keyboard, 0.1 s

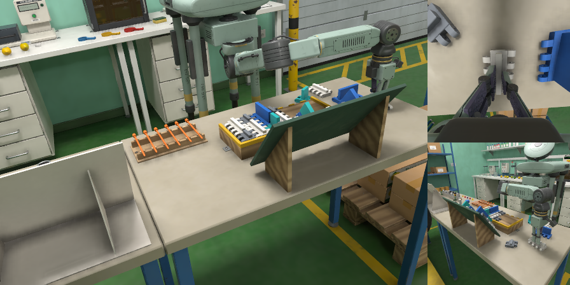R 532 585 1187, 0 100 0, -30 0 95, 11. Base. Camera 1462, -5 51 86, 99 10 0

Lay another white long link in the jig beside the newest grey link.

> a1 r5 x11
